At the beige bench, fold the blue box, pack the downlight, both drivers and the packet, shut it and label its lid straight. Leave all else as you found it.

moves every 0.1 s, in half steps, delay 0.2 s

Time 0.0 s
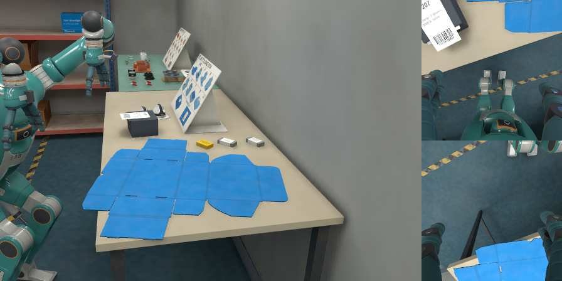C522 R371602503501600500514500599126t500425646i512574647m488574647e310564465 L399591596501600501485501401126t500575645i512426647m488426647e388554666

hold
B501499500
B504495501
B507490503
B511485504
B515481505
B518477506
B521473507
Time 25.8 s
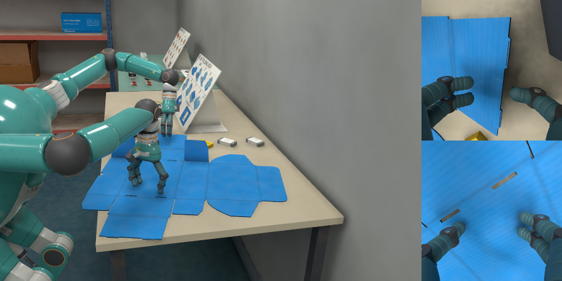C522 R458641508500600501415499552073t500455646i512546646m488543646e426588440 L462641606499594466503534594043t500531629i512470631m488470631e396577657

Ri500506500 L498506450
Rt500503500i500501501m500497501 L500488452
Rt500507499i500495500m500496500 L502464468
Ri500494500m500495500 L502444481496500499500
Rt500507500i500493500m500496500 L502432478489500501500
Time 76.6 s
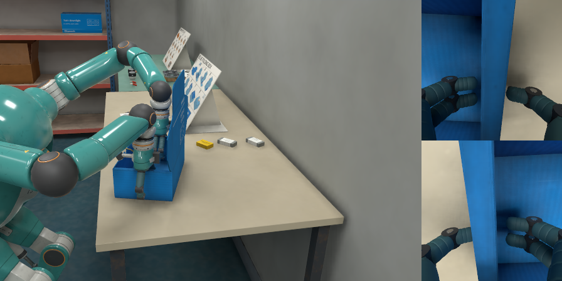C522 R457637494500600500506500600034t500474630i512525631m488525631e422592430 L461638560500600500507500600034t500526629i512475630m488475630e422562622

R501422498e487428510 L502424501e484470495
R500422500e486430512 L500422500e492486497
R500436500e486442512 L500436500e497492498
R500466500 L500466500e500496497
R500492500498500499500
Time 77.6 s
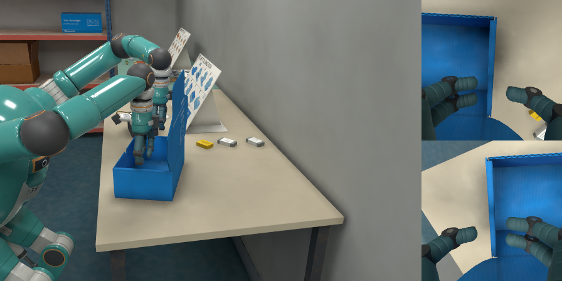C522 R457614494500600499506501600034t500474630i512525631m488525631e418573433 L461614560500600500507500600034t500527629i512475631m488475631e418557621

Lt500563499i500438502m500438502
Lt500557489i500440488m500440488
Lt500537486
hold
Lt500506496
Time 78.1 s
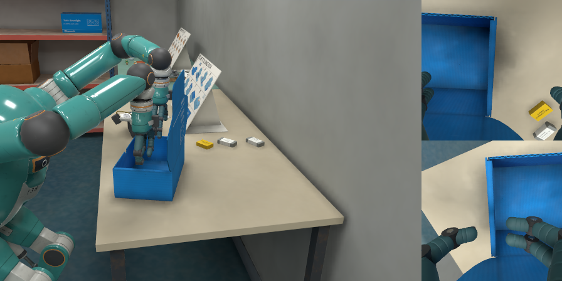C522 R457614494500600500506500600034t500474630i512525631m488525631e418573433 L461614560500600500507500600126t500598628i512401631m488401631e418557621

hold
Rt500499501i500501501m500501501
Rt500491508i500509508m500510508
Rt500475516i500526516m500526516
Rt500463515i500539515m500540515
Rt500463507i500534508m500534508
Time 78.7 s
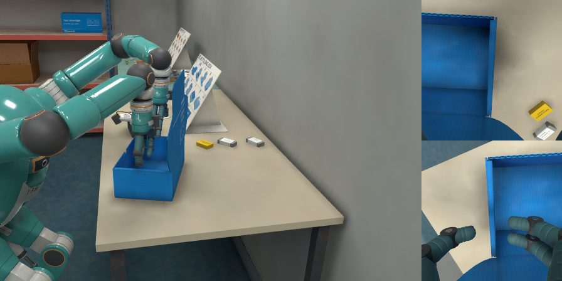C522 R457614494500600500506500600055t500464639i512536640m488536640e418573433 L461614560500600500507500600126t500602626i512400630m488400630e418557621

Rt500479501
Rt500488498i500511498m500511498
Ri500506499m500506499
hold
hold
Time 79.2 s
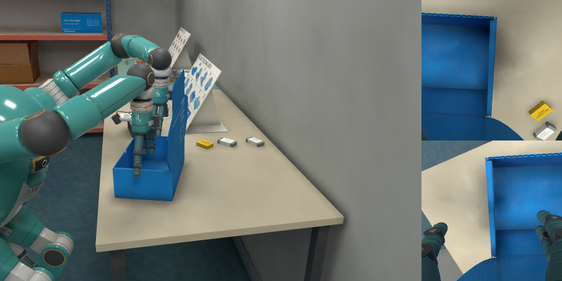C522 R457614494500600500506500600126t500427646i512572647m488573647e418573433 L461614560500600500507500600126t500602626i512400630m488400630e418557621

R493474474t500499500e478476483 L500492538498538499500e493524538
R483452444e459466465 L498488580498576496500e480538574
R475460422e451484446 L495496600497592495500e466538585
R470482408e447502435 L495506600497596495500t500496504i500505503m500505503e457534581
R471492401 L495512600498598493500t500488510i500513508m500513508e451536579
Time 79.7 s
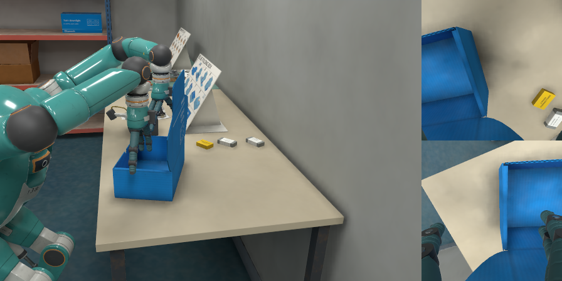C522 R453607484501600500506500600126t500425645i512574647m488574647e411569426 L461613574502600498551501586126t500602626i512399630m488400630e414563634

R471492398 L494512602499598492500t500488510i500513508m500513508e446532572
R469492400 L492512603500600490500t500494505i500502501m500502501e442530564
R470492402499502502500 L492510601500600490500t500493504i500505502m500505502e441526555
R469492400 L489506601500600490500t500497502i500503502m500503502
R472492407 L485500600500598487500t500495503i500505503m500505503
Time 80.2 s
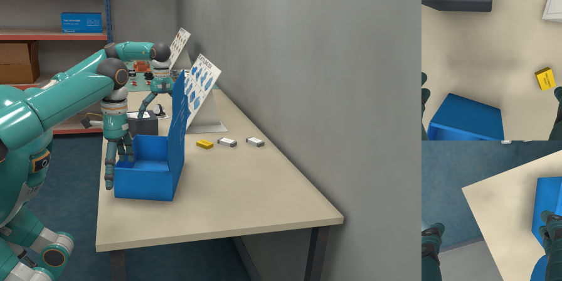C522 R444605454501600500507500600126t500425645i512574647m488574647e394572409 L458616605505600492600495502126t500589636i512411637m488411637e399572653

R483496444 L476494598501598486500t500488506i500510505m500510505
R495498481 L469490598502598484500t500500501i500501501m500501501
L465492597504596482500t500498501i500502501m500502501
L461496594504594482500t500505498i500497499m500497499
L463500593505594481500t500497502i500501501m500501501
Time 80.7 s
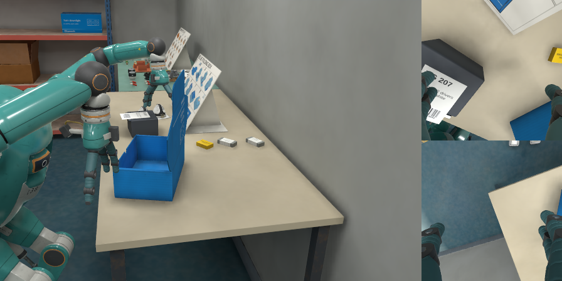C522 R441604443500600500507500600126t500425645i512574647m488574647e385574404 L451615629509599487568484428126t500584640i512417640m488417640e380579664

L464506594505594481500t500502499i500498500m500498500
L466512595506592479500e443522514
L467514594506590479500
L468516592507588478500
R500502500 L468518592507588478500
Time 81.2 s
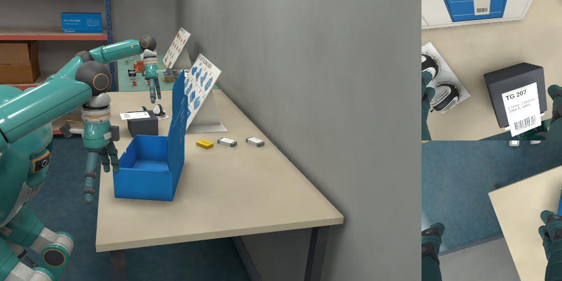C522 R441604443500600499507500600126t500425645i512574647m488574647e385574404 L442617654514597481487482402126t500585639i512415640m488415640e363584669

L471524592509588476500e472516503
L474536589510586475500e479522504
L480536568507570478500e483514502
L490520533504534488500
L497504508502510497500
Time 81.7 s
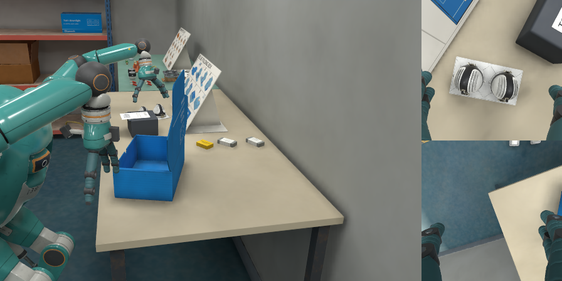C522 R441604444500600499507501600126t500425645i512574647m488574647e385574404 L434624677518595474420498439126t500586639i512415640m488415640e356588669

hold
L501500498
hold
hold
R497498500
hold
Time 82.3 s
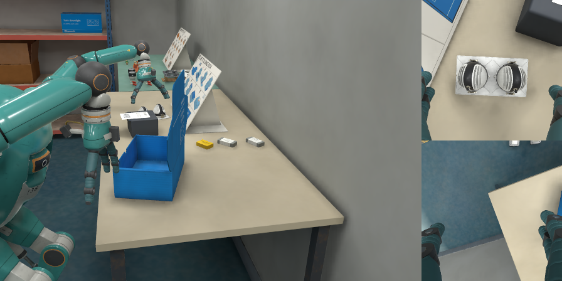C522 R441604443500600499507501600126t500425645i512574647m488574647e385574404 L434625678518595474418500443126t500586639i512415640m488415640e355588669

hold
hold
L500520500
L500540500
L498546499
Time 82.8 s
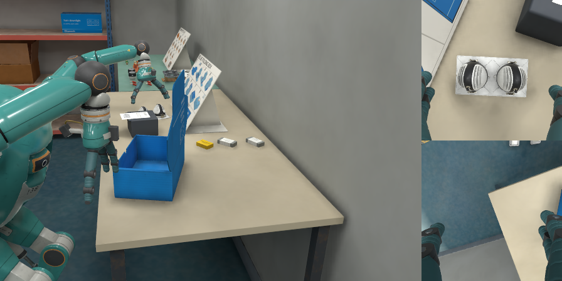C522 R441604443500600499507501600126t500425645i512574647m488574647e385574404 L434627678518595475418500443126t500586639i512415640m488415640e355588669

L501546496
L502546494
L505542494e497508500
L502526497
hold
